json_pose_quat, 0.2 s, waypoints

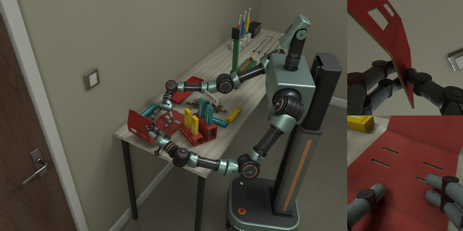R 693 48 21, 14 81 -57, 99 -8 13, 50, tips 0 -34 146, 12 33 146, -12 33 147. L 709 248 153, 79 -59 17, 40 70 60, 0, tips 0 7 144, 12 -11 147, -12 -5 145. Base. Camera 390 1373 1130, 13 -78 -61, -99 -17 0
{"right": {"position": [0.693, 0.048, 0.021], "rotation": [0.272, -0.629, -0.622, -0.377], "gripper": 0.050, "thumb": [0.000, -0.034, 0.146], "index": [0.012, 0.033, 0.146], "middle": [-0.012, 0.033, 0.147]}, "left": {"position": [0.709, 0.248, 0.153], "rotation": [0.765, 0.389, 0.513, 0.002], "gripper": 0.000, "thumb": [0.000, 0.007, 0.144], "index": [0.012, -0.011, 0.147], "middle": [-0.012, -0.005, 0.145]}, "base": [0.000, 0.000, 0.000]}

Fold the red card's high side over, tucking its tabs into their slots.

{"right": {"position": [0.693, 0.048, 0.007], "rotation": [0.267, -0.635, -0.622, -0.372], "gripper": 0.049, "thumb": [0.000, -0.032, 0.146], "middle": [-0.012, 0.034, 0.147]}, "left": {"position": [0.699, 0.229, 0.151], "rotation": [0.744, 0.489, 0.443, 0.104], "thumb": [0.000, -0.013, 0.133], "index": [0.012, 0.012, 0.136], "middle": [-0.012, 0.008, 0.138]}}
